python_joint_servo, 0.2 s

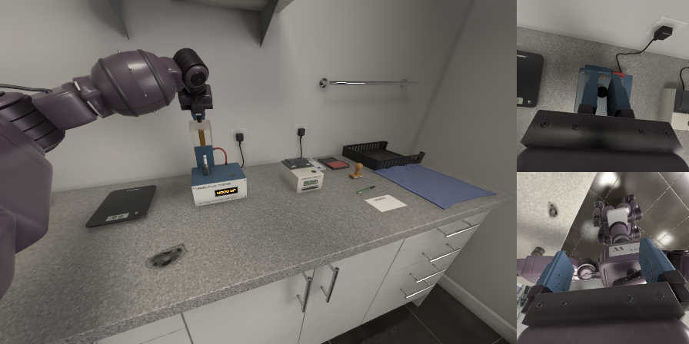R joints 159 38 -86 76 -37 104 -103, 451 85 533, 0 0 -100, 0 -100 0, 94. L joints 87 89 -50 94 61 -91 -112, 700 517 319, 49 48 -73, 71 -71 1, 16. Torso joints 185. Camera 229 42 412, 80 41 -45, 46 -89 0
right.servo_j([2.771, 0.664, -1.501, 1.325, -0.646, 1.814, -1.798])
right.gripper.move(0.094)
left.servo_j([1.523, 1.558, -0.868, 1.638, 1.061, -1.586, -1.958])
left.gripper.move(0.016)
torso.move(0.185)

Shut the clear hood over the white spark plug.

right.servo_j([2.771, 0.663, -1.501, 1.322, -0.647, 1.814, -1.798])
left.servo_j([1.430, 1.632, -0.892, 1.915, 0.864, -1.549, -1.722])
left.gripper.move(0.014)
